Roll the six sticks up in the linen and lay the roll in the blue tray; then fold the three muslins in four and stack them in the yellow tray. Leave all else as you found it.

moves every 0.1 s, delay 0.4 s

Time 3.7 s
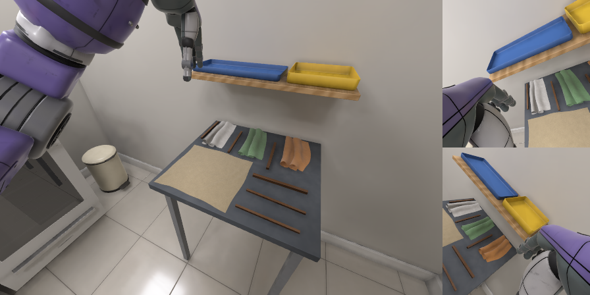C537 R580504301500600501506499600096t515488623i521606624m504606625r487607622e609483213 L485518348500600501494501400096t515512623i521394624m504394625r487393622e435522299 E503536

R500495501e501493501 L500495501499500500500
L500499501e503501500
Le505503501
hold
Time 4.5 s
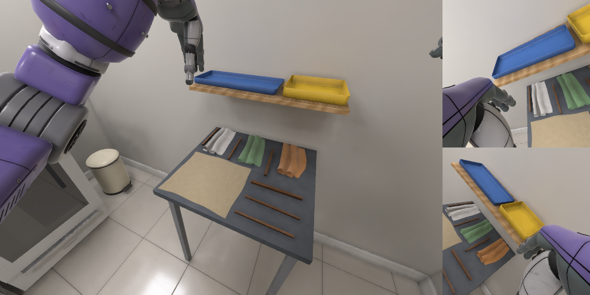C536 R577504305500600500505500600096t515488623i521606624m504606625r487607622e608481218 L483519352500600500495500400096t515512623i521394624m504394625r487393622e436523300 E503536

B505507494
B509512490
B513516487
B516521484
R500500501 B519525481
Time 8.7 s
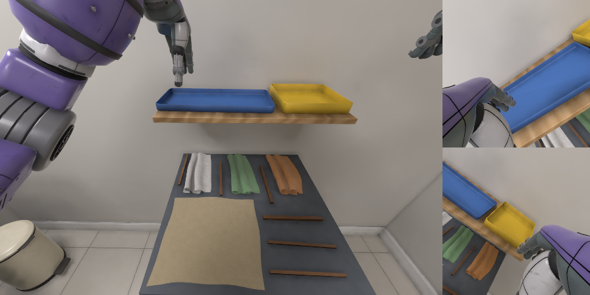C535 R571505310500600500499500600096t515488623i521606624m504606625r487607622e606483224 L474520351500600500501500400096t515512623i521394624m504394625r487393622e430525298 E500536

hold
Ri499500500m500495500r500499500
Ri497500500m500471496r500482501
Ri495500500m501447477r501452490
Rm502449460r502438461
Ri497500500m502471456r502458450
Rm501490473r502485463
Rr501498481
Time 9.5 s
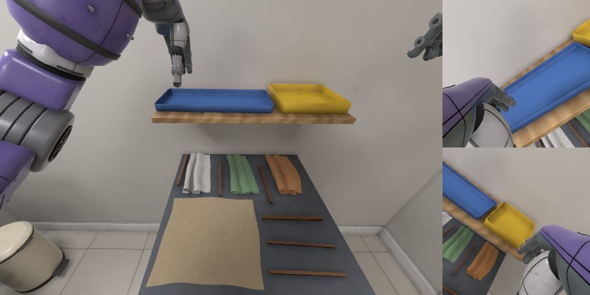C535 R570505311500600500499500600096t515488623i520606624m504595625r487601622e606483225 L473520351500600500501500400096t515512623i521394624m504394625r487393622e430525297 E500536

Rm500499497r500500492
hold
Li499500500m500505500r500501500
Li497500500m500529496r500518501
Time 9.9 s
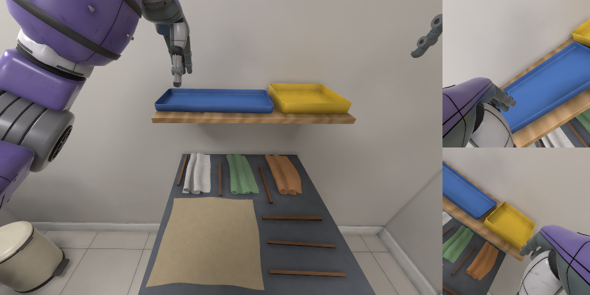C535 R570505311500600500499500600072t515488623i515605624m506544576r490540572e606483225 L473520351500600500501500400096t515512623i521394624m504394625r487393622e430525297 E500536

Li496500500m501553477r501548490
Li496500500m502551460r502562461
Li497500500m502529456r502542450
Lm501510473r502515458
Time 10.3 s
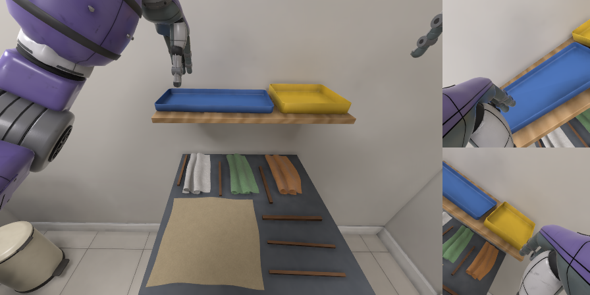C535 R570505311500600500499500600072t515488623i515605624m506543574r490540566e606483225 L473520351500600500501500400096t515512623i520394624m504398625r488395622e430525297 E500536

Lr501502484
Lm500501497r500501494
R500501500t500502501i500499501 L499501499t500498500i500501500r500500498
R499509502 L495505494500503500500t500496501i500504501m500500499r500500497
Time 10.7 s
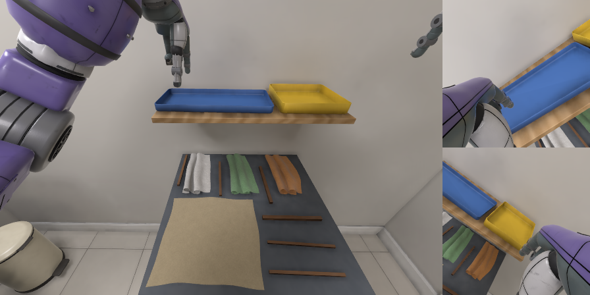C535 R570505311500600500499500600072t515488623i515605624m506543574r490540566e606483225 L473520351500600500501500400072t515512623i516395624m506455580r490459578e430525297 E500536

R497520504 L489510487500507500500t500495501i500501500r500500499e476508494
R494533507t500504501i500498501 L481516477500511500500t500494501i500501500e458509487
R493544509t500509502i500493502m500500499r500500499 L475522469500515500500t500487502i500506501m500500498r500499498e445510479
R492549510t500503501i500498501m500501500 L473525465500517500500t500495500i500499499m500499500r500499500e440509471
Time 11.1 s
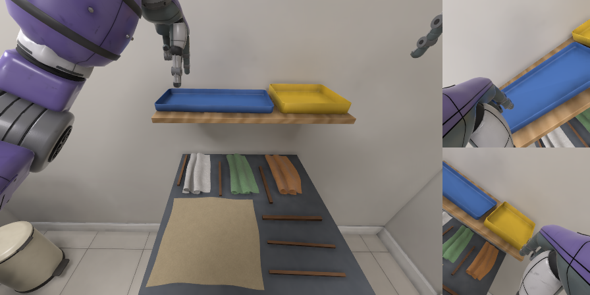C535 R570505311500600500499500600070t515489623i515605624m506543574r490540566e606483225 L473520351500600500501500400068t515511623i515398625m506457574r490460567e430525297 E500536

R493549510500501500500t500506500i500495500 L474525466499517500500t500497499i500498498m500500501r500500501e442506465
R493549510t500506500i500494500 L474527466499517499500t500499499i500500497e449510463
R493549510t500506501i500495501m500500498r500500499 L475528469499518499500t500496499
R492551510t500497499i500508498m500499500r500500501 L478532478500518500500t499494495i499506494
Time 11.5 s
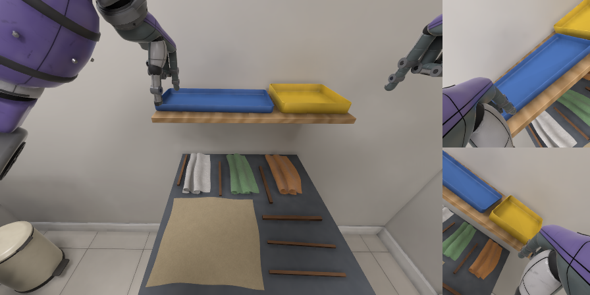C535 R568520314500600500499500600061t515495625i515599626m506543574r490540566e608486227 L465528340499600501483501401053t515501625i516409628m506457573r490459565e414529292 E500536

R492550510t500501499i500506498 L484534490501518501500t499494493i499506493
R493549511t500505497i500499498m500500501 L488538498501518501500t500496493i500505492
R494549511t500509491 L490540501502518501500t500496493i500504493
R493549510t500512484i500497497 L490540502503517501500t500494491i500504492
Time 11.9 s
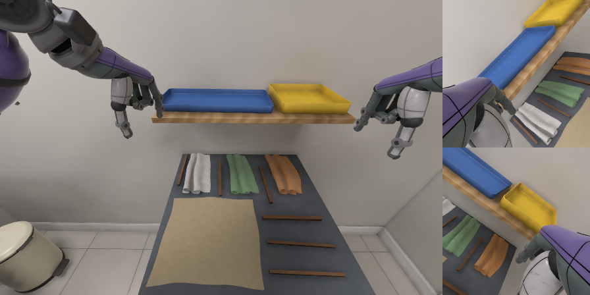C535 R565541318500600500500500600051t515501626i515589628m506544573r490540565e610489232 L455539327500600501459501409049t515497624i516410625m506457575r490460566e393534277 E500536

R492549510501501500500t500510485i499495490 L490540503503517502500t500495496i500502499r500500499
R492549510t500508490i500489482 L490540503503518502500t501491498i501508499m500500498r500500498
R493550510t501506496i501490485 L490541503503518501500t501497496i501503495m500499500r500500499
R494549510t501505499i502491492 L490541503503518501500t501498495m500500501r500500501
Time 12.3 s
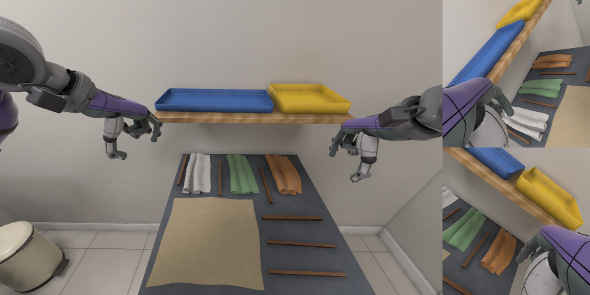C535 R562562323500600499500501600043t516508620i515589626m506544574r490540566e608490241 L450555326499600504437502422038t515490614i515418614m506457575r490460566e385543266 E500536

R494547510t501505500i502491498 L490540503503517502500t500499497i500501497m500500501r500500501
R495545509t500503500i501494499 L490541503503518502500t501496499i501505500e498509491
R496539507i500495500 L490540503503518501500t501493500i501507500
R497536505t500501500 L490540503503518501500t501496500
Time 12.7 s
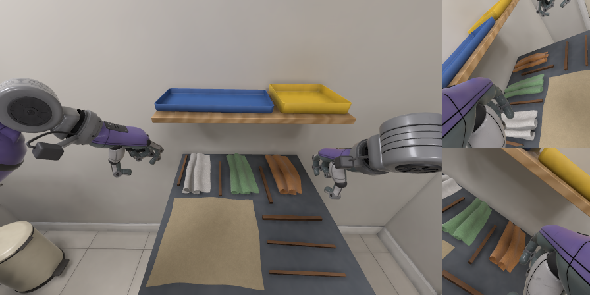C535 R559583327500600500500500600027t516519607i516577609m506544574r490540566e606496255 L446572327498600509420504440027t516482608i516424609m506456574r490460565e381549258 E500536

R498534505t500501500i500497500 L491539502503517502500t500496500i500505500
R498535504500501500500t500504500 L492533502503515502500t501494500i501505500
R498534504t500502499i500497499r500500499 L494524502502511501500t500497500i500502500
R498528504t500506498i501493497m500500497r500500497 L497513501501506500500t500497498i501507497m500500498r500500499
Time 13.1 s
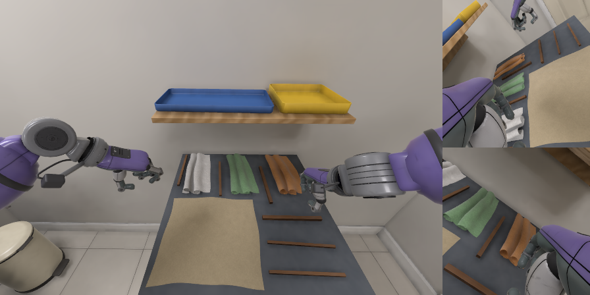C535 R557601330500600500501500600019t517523607i517569608m506544574r490540566e604506267 L441589329499599514407504463020t517478607i517429608m506456575r490460566e381554254 E500536

R499521502t501502500i500499500m500499500r501500500 Lt500500499i500502500m500500499r500500501
R500511501t500503500i500498500m500500499r501500500 L500500500i500501500r500500501
R500504500t500499501i499503502m500500502r500500501 Lt501494498i501506498m500500499r500500498
Lt500499500i500500501m500500501r500500499
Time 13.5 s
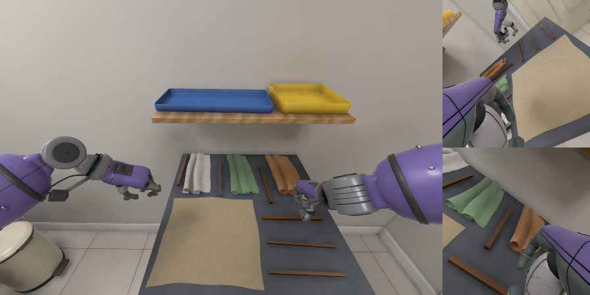C535 R556615331501600499501501600014t517526606i517566607m506544574r490540566e602516274 L438601330500599517402503482013t517473607i517434608m506457574r490460566e383559254 E500536

Lt500496499i500503499m500500499r500500499
R500500500i500501500 Lt500502502i499496502m500500502r500500501
R501505501
R501511502
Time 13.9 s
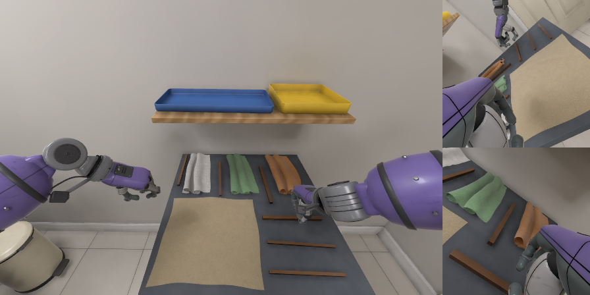C535 R555619332500600500501500600011t517528606i517565608m506543574r490540565e601520276 L438602330500599517402503483007t518469605i518439606m506457573r490460565e383559254 E500536

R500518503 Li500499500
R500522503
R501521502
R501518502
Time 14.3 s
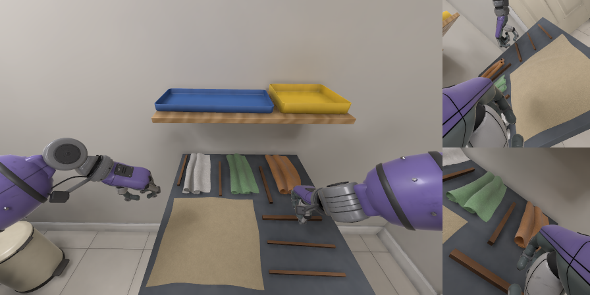C535 R556621332500600500501500600013t517527606i517566608m506543574r490540566e601521276 L438602330500599517402503482009t518470606i518436608m506457574r490460566e383559254 E500536

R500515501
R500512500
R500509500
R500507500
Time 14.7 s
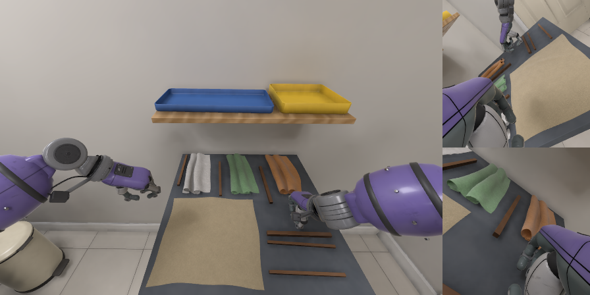C535 R556629333500600500501500600013t517527606i517566608m506543574r490540566e599527279 L438602330500599517402503482010t518471607i518435608m506457575r490460566e383559254 E500536

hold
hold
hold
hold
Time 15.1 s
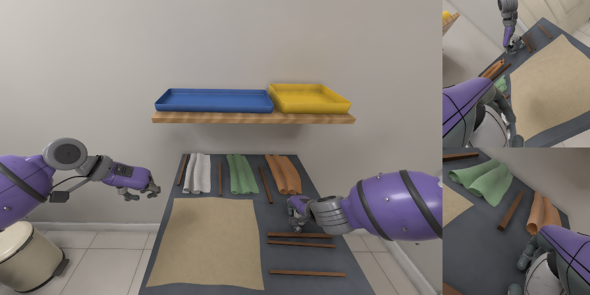C535 R556634334500600500501500600013t517527606i517566608m506543574r490540566e598531280 L438602330500599517402503482010t518471607i518435608m506457575r490460566e383559254 E500536

R500496500t500499500i499502500
R500491500t500497500i499504500
R501486498t500496500
R501486493i500502500
R501490484t500496500i500503500
R501495476500501500500
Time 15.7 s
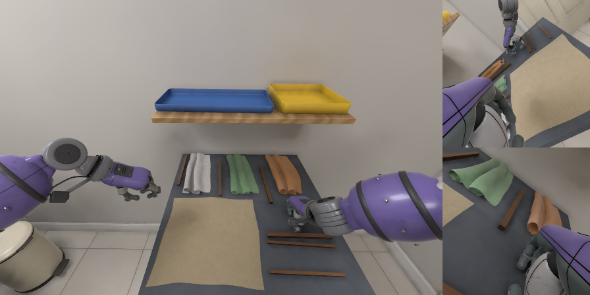C535 R556634333500600500501500600013t517527606i517567608m506543574r490540566e598531280 L438602330500599517402503482010t518471607i518435608m506457575r490460566e383559254 E500536

R501497472t499496500i499504500
R501499471
R501501475500501500500t499496500i499504500
R500503480
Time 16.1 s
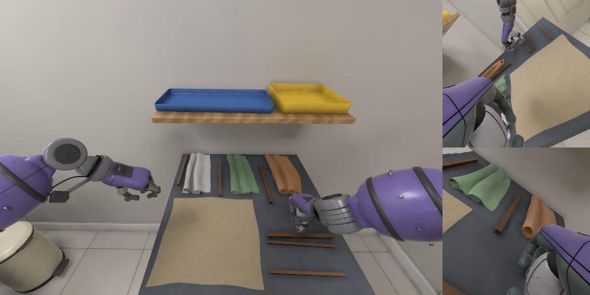C535 R556629331500600500501500600018t517523606i517570608m506543574r490540566e601528277 L438602330500599517402503482010t518471607i518435608m506457575r490460566e383559254 E500536

R500504488
R500504495
R500503499
hold
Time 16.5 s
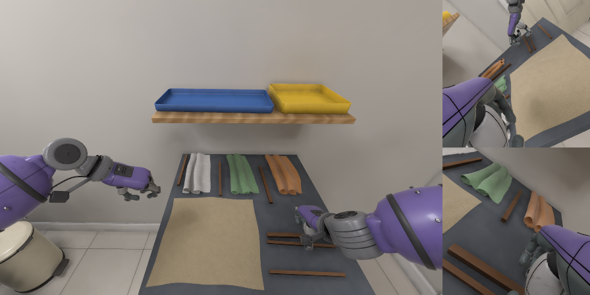C535 R557628319500600500503499600026t516519606i516575608m506543574r490540566e606529271 L438602330500599517402503482010t518471607i518435608m506457575r490460566e383559254 E500536

hold
hold
R500502500
R500504500
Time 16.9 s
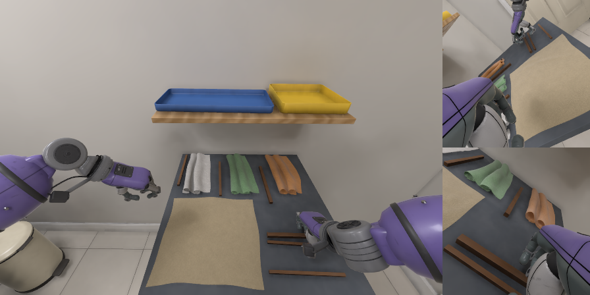C535 R557629316500600500503500600028t516517607i516577608m506543574r490540566e607530270 L438602330500599517402503482010t518471607i518435608m506457575r490460566e383559254 E500536

R500506500
R500507500
R500508500
R500508501e496503505
R500507501e495499507
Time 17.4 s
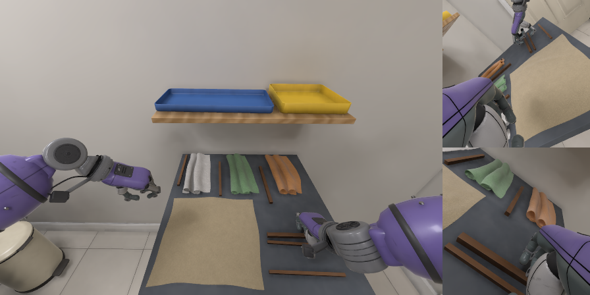C535 R557630316500600500503500600028t516517607i516577608m506543574r490540566e607531270 L438602330500599517402503482010t518471607i518435608m506457575r490460566e383559254 E500536

R500505500e496500505
Re498498503
R500502499
hold
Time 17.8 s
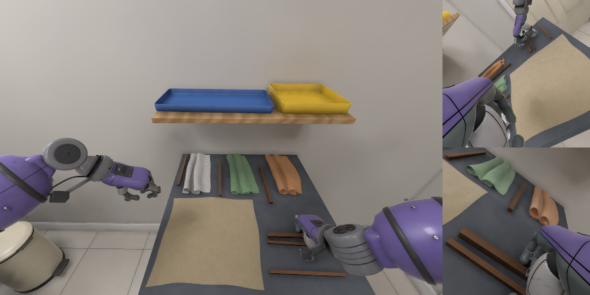C535 R557634316500600500503500600028t516517607i516577608m506543574r490540566e606533271 L438602330500598517402503482010t518471607i518435608m506457575r490460566e383559254 E500536

hold
Rt501505500i501495500
hold
hold
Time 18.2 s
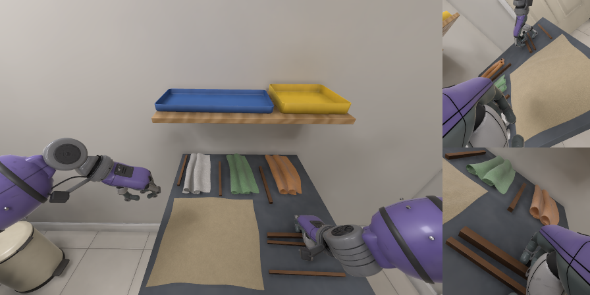C535 R557634316500600501503499600028t516517606i516577607m506543574r490540566e605532273 L438602330500599517402503482010t518471607i518435608m506457575r490460566e383559254 E500536

Ri500496501
Rt500502500i500496501
Ri500496501
Rt501503500i501495500
Rt501503500i501495500
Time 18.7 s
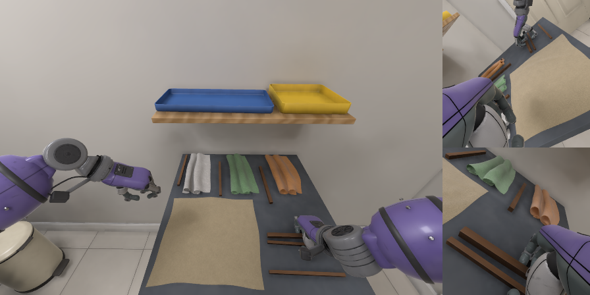C535 R556634316500600500503500600022t516521606i517572607m506543574r490540566e605532273 L438602330500599517402503482010t518471607i518435608m506457575r490460566e383559254 E500536

Rt501503500i501495500
Rt500503500i500496501
Rt500503500i500496501
Rt500504500i500496500
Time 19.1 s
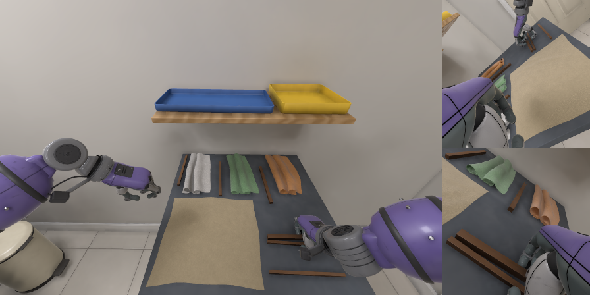C535 R556634316500600501503499600016t517524606i518567607m506543574r490540566e605532273 L438602330500599517402503482010t518471607i518435608m506457575r490460566e383559254 E500536

Ri500495500
Rt500501499i500499499m500500499
Rt501503498i501497498m500500497r500500497
R501501499
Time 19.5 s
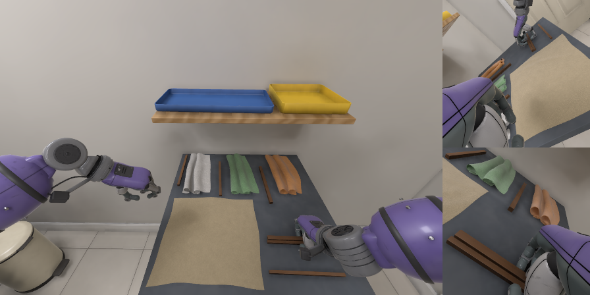C535 R556634316500600500503500600010t517527606i518562607m506543574r490540566e605532273 L438602330500599517402503482010t518471607i518435608m506457575r490460566e383559254 E500536

Rt500503499i500496499m500500497r500500497
Ri500495499m500500497r500500497
R500500500m500500497
Rm500500497r500500497
Rm500500497r500501497
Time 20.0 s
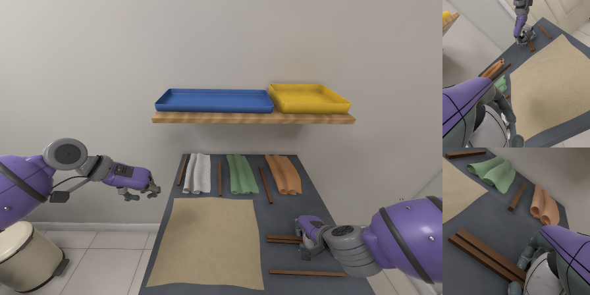C535 R557634316500600500503500600008t518530606i518562607m506543572r490540563e605532273 L438602330500599517402503482010t518471607i518435608m506457575r490460566e383559254 E500536

Ri501495498m500500497
Rm500501498r500501499
Rm500501498r500501499
hold
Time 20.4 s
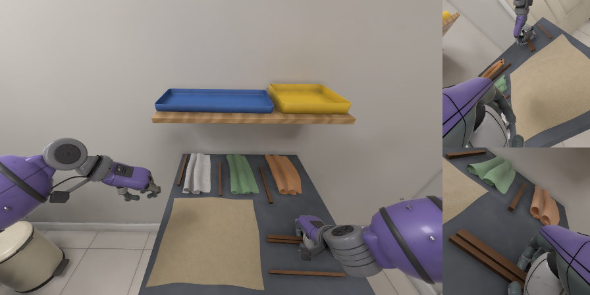C535 R557634316500600500503500600008t518530607i518562608m506543568r490541559e605532273 L438602330500599517402503482010t518471607i518435608m506457575r490460566e383559254 E500536

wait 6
R500499500
R500497500
R500493500
R500491500
R500491500
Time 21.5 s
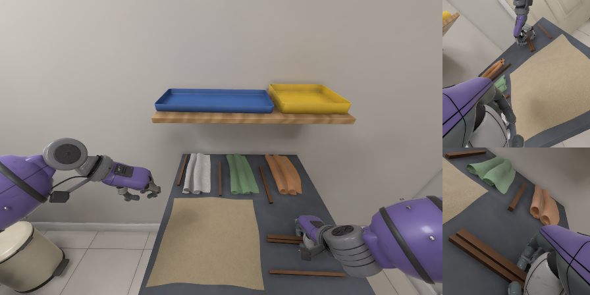C535 R557634316500600500503500600008t518530607i518562608m506544564r490542557e605532273 L438602330500599517402503482010t518471607i518435608m506457575r490460566e383559254 E500536

R499491500
R494489500
R488488500
R479486501
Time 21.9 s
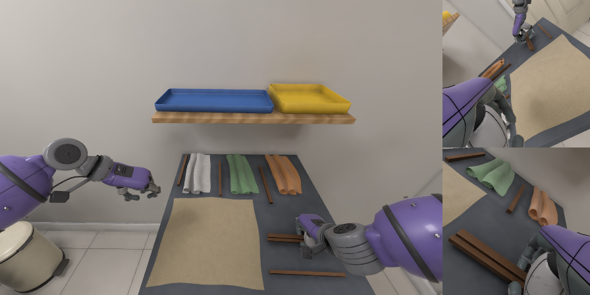C535 R557632316500600500503500600008t518530607i518562608m506544564r490542557e605530272 L438602330500599517402503482010t518471607i518435608m506457575r490460566e383559254 E500536

R471486501
R464490501
R460495500499499500500t499502499
R460499500
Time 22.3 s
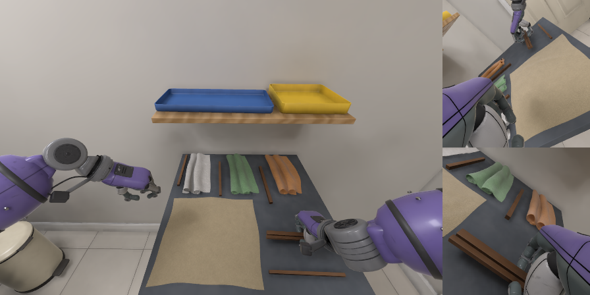C535 R554628316500600500503500600008t518530607i518562608m506544564r490542557e605528272 L438602330500599517402503482010t518471607i518435608m506457575r490460566e383559254 E500536

R459499501500498500500
R457500500
R457500500e473515519
R457500500500498501500e483532510
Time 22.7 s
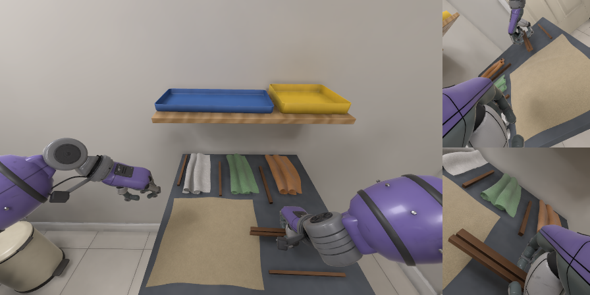C535 R540623316500600500503500600008t518530607i518562608m506544564r490542557e596527281 L438602330500599517402503482010t518471607i518435608m506457575r490460566e383559254 E500536

R466500501e492538502
R482500501e498525499
Re500511498
R500500500
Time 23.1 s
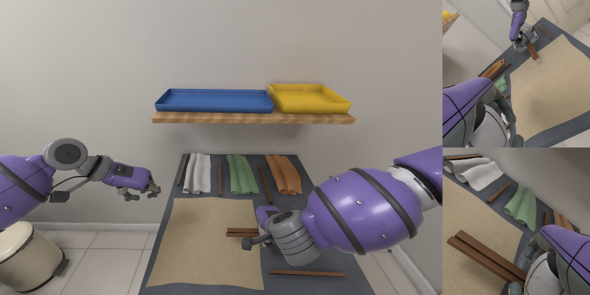C535 R522623316500600500501500600008t517530607i518562608m506544564r490542557e583531291 L438602330500599517402503482010t518471607i518435608m506457575r490460566e383559254 E500536

hold
hold
hold
hold
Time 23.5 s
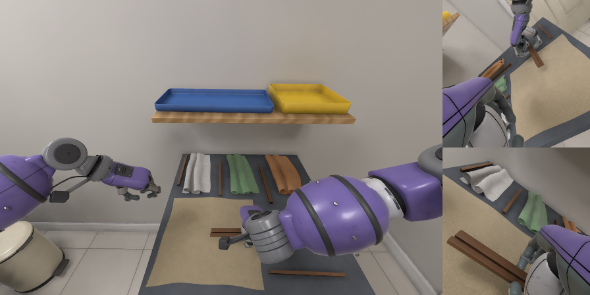C535 R513623316500600499499501600008t517530607i518562608m506544564r490542557e581541291 L438602330500599517402503482010t518471607i518435608m506457575r490460566e383559254 E500536

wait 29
B500504500
B500511500
B500518500
B500524499
B500529499
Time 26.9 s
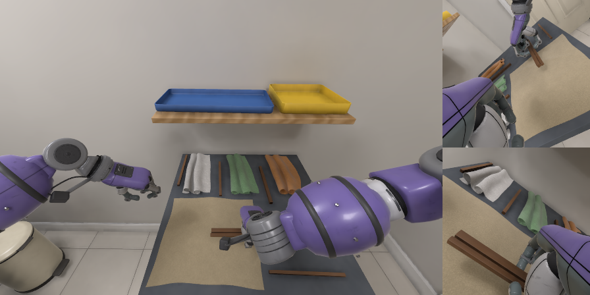C535 R513623316500600500499500600008t517530607i518562608m506544564r490542557e582541291 L438602330500599517402503482010t518471607i518435608m506457575r490460566e383559254 E500536

B500533499
B500534500
B500536499
B500535499
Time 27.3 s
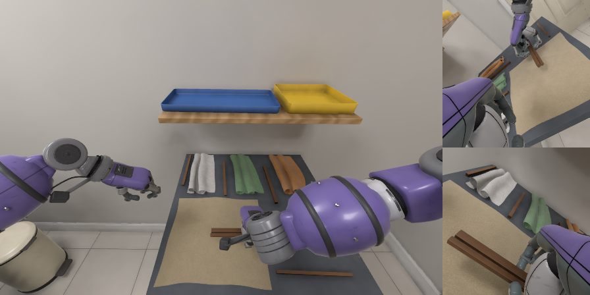C535 R523626316499600500501500600008t517530607i518562608m506544564r490542557e590544290 L448604331500599517401503484010t518471607i518435608m506457575r490460566e390562257 E500536

B500534499
B500531500
B500526499
B500521499
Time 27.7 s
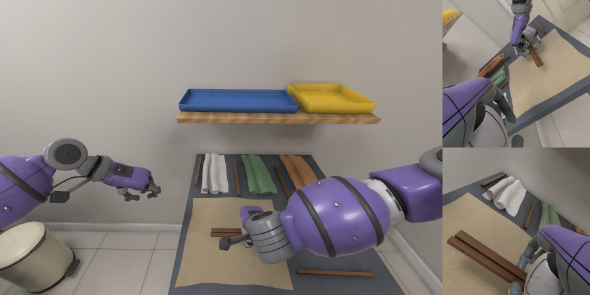C535 R515626314500600500501500600008t517530607i518562608m506544564r490542557e583544288 L440604329501599517401503484010t518471607i518435608m506457575r490460566e383562255 E500536

B500515500
B500508500
hold
hold
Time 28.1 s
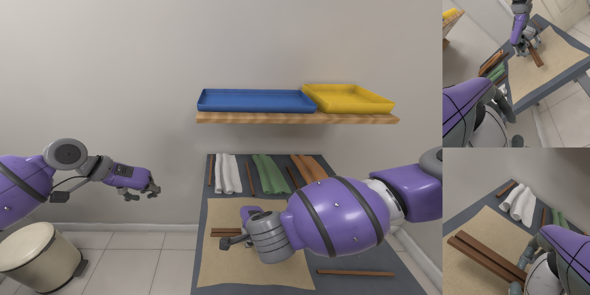C536 R517626314500600500500500600008t517530607i518562608m506544564r490542557e585544289 L442604329501599517401504483010t518471607i518435608m506457575r490460566e386562254 E500536

hold
hold
hold
hold
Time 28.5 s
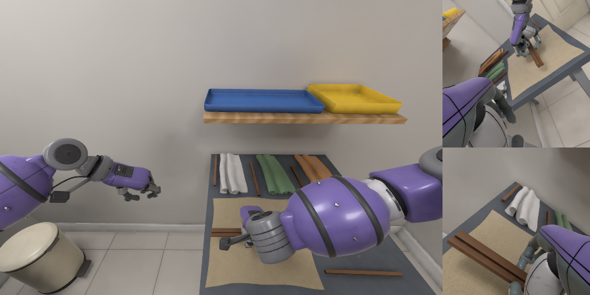C536 R519626313500600500500500600008t517530607i518562608m506544564r490542557e588544287 L444604328501599517401504484010t518471607i518435608m506457575r490460566e388562253 E500536

hold
hold
hold
hold
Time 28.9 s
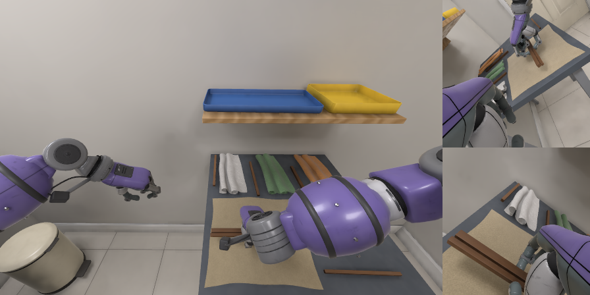C535 R518624316500600500500500600008t517530607i518562608m506544564r490542557e586542291 L443603331500599517402503483010t518471607i518435608m506457575r490460566e387560256 E500536

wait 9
R504502500
R509505501
R515509501
R518511501e511500493
R518512501e510498494
R515510502e508499495
R509509501e503500498
